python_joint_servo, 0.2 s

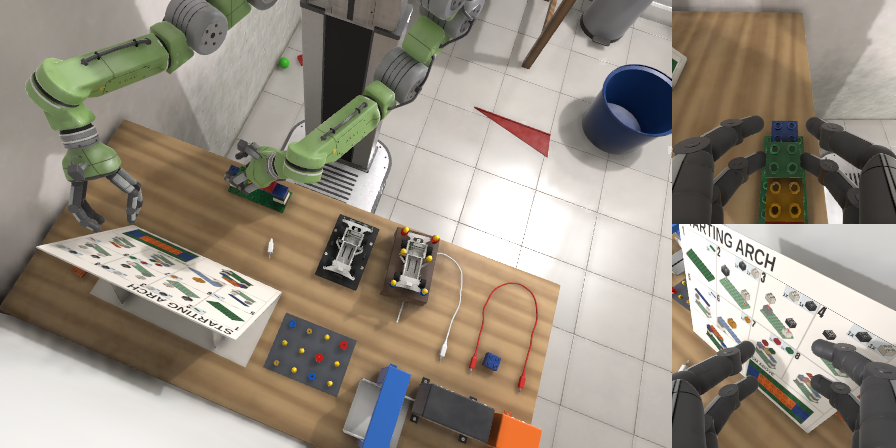R joints 18 -8 86 35 67 -102 72, 642 -233 255, 55 42 -72, 60 -80 0, 50, tips 18 -33 147, 18 33 147, -18 33 147, -18 -33 147. L joints -22 -36 75 59 72 -98 50, 393 -107 103, -2 -71 -71, -100 3 0, 37, tips 18 27 147, 18 -26 147, -18 -23 146, -18 22 145. Torso joints 736. Base. Camera 784 248 1088, -33 -8 -94, -36 93 5
right.servo_j([0.318, -0.145, 1.500, 0.604, 1.162, -1.779, 1.254])
right.gripper.move(0.050)
right.move_thumb(0.018, -0.033, 0.147)
right.move_index(0.018, 0.033, 0.147)
right.move_middle(-0.018, 0.033, 0.147)
right.move_ring(-0.018, -0.033, 0.147)
left.servo_j([-0.381, -0.635, 1.310, 1.027, 1.255, -1.706, 0.864])
left.gripper.move(0.037)
left.move_thumb(0.018, 0.027, 0.147)
left.move_index(0.018, -0.026, 0.147)
left.move_middle(-0.018, -0.023, 0.146)
left.move_ring(-0.018, 0.022, 0.145)
torso.move(0.736)
base.move(0.000, 0.000, 0.000)

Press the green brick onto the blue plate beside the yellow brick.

right.move_index(0.018, 0.032, 0.147)
right.move_ring(-0.018, -0.032, 0.146)
left.servo_j([-0.384, -0.630, 1.305, 1.024, 1.252, -1.700, 0.862])
left.gripper.move(0.049)
left.move_thumb(0.018, 0.033, 0.146)
left.move_index(0.018, -0.033, 0.147)
left.move_middle(-0.018, -0.029, 0.145)
left.move_ring(-0.018, 0.030, 0.145)
